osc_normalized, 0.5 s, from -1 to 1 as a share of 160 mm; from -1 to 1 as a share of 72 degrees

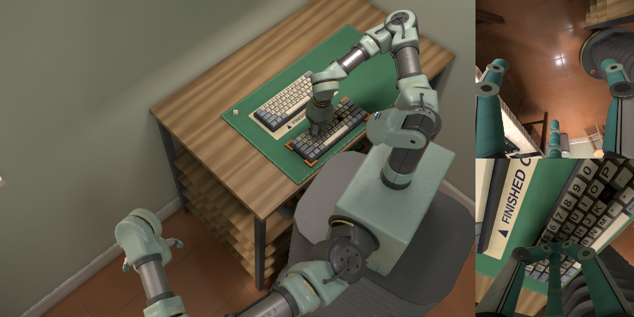R 345 -294 48, 1 0 -100, -97 23 -1, 0, tips 0 -6 146, 5 2 145, -5 3 145. L 402 434 245, 0 0 -100, 0 -100 0, 142, tips 0 82 147, 71 -41 147, -71 -41 147. Base. Camera -24 633 1386, 33 -43 -84, -82 -57 -4

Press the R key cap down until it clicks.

[0.144, 0.025, 0.222, -0.001, -0.001, 0.043, 0.48, 0.000, -0.305, 0.134, 0.331, 0.190, 0.211, -0.324, 0.184, 0.210, 0.003, -0.006, 0.001, 0.000, 0.000, 0.000, -1.00, 0.000, 0.000, 0.000, 0.000, 0.000, 0.000, 0.000, 0.000, 0.000, 0.000, 0.000, 0.000]
